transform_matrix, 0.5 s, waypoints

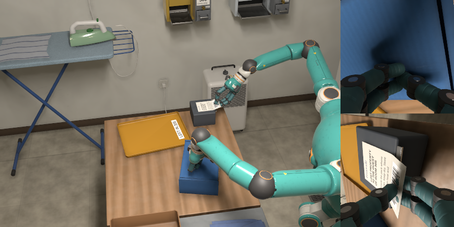R 592 -350 889, 61 36 -71, -61 -35 -71, 0, tips 0 -8 145, 12 6 147, -12 6 146. L 643 113 899, 15 -30 -94, 34 91 -24, 0, tips 0 7 143, 12 1 144, -12 1 145. Base. Camera 449 1421 2197, 17 -77 -61, -98 -18 -4
right matrix: 0.505 -0.611 0.610 0.592 -0.863 -0.353 0.360 -0.350 -0.005 -0.708 -0.706 0.889; gripper: 0.000; thumb: 0.000 -0.008 0.145; index: 0.012 0.006 0.147; middle: -0.012 0.006 0.146
left matrix: -0.927 0.343 0.153 0.643 0.286 0.909 -0.304 0.113 -0.244 -0.238 -0.940 0.899; gripper: 0.000; thumb: 0.000 0.007 0.143; index: 0.012 0.001 0.144; middle: -0.012 0.001 0.145
base: 0.000 0.000 0.000

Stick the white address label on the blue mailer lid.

right matrix: 0.505 -0.613 0.608 0.583 -0.863 -0.355 0.359 -0.352 -0.005 -0.706 -0.708 0.933; thumb: 0.000 0.004 0.140; index: 0.012 -0.004 0.142; middle: -0.012 -0.001 0.143
left matrix: -0.927 0.343 0.151 0.640 0.287 0.910 -0.301 0.134 -0.240 -0.235 -0.942 0.934; thumb: 0.000 0.001 0.140; index: 0.012 0.006 0.142; middle: -0.012 0.006 0.142
base: 0.000 0.000 -0.001
